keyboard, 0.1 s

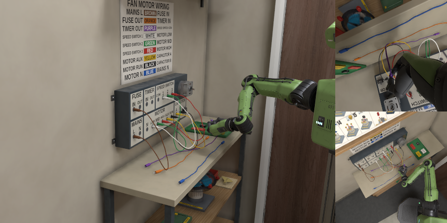R 238 493 1679, -23 -17 96, -75 66 -7, 1, tips 17 35 106, 18 57 109, 7 45 63, -10 43 56. Base. Camera 647, 1 25 97, 100 -2 0

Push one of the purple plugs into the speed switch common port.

> a9 r10 s7 q2 l1 x1 thumb 0 1 0 index 0 -1 0
